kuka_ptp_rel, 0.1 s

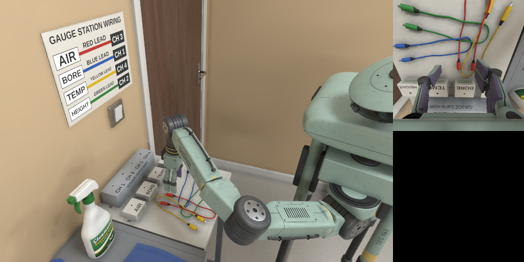R joints 32 106 77 82 -103 -103 -43, 367 -545 89, 1 -4 -100, 97 26 0, 73. Torso joints 608. Base. Camera 933 -78 780, -70 -46 -54, -55 83 0

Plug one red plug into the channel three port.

PTP_REL {A1 0.25, A2 -0.16, A3 0.30, A4 -0.33, A5 0.03, A6 0.09, A7 0.39}
GRIP(33.3)
